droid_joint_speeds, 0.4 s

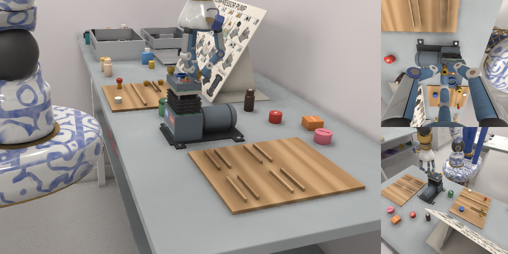R joints 62 18 70 112 -20 63 -138, 440 -18 170, 0 -1 -100, -90 44 -1, 12, tips 0 -13 146, 12 7 146, -13 7 146. Torso joints 541. Base. Camera 167 -825 406, 28 87 -40, 96 -29 3

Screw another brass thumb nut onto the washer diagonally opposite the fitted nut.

[-0.03, 0.02, -0.02, 0.02, -0.03, -0.03, 0.02, 1.00, 0.000, 0.000, 0.000, 0.000, 0.000, 0.000, 0.000, 0.000, 0.000, 0.000, 0.000, 0.000, 0.000]
